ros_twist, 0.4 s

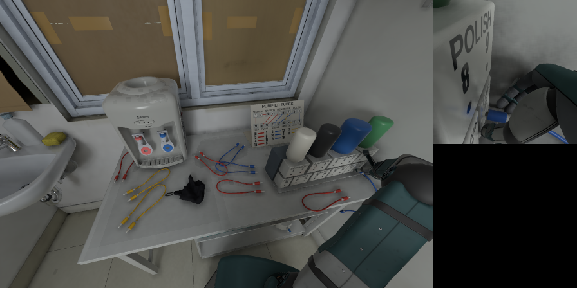R 631 -455 792, 53 13 -84, 22 -98 -1, 30, tips 21 23 125, 21 68 126, 4 68 125. Base. Camera 22 190 1397, 73 15 -66, 20 -98 0

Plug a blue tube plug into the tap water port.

twist: {linear: {x: -0.007, y: -0.006, z: -0.001}, angular: {x: -0.17, y: 0.18, z: 0.23}}
gripper: {position: 0.028}
thumb: {thumb_x: -0.014, thumb_y: 0.007, thumb_z: -0.002}
index: {index_x: 0.000, index_y: 0.000, index_z: 0.000}
middle: {middle_x: 0.000, middle_y: 0.000, middle_z: 0.000}
cmd_vel: {linear: {x: 0.000, y: 0.000}, angular: {z: 0.000}}
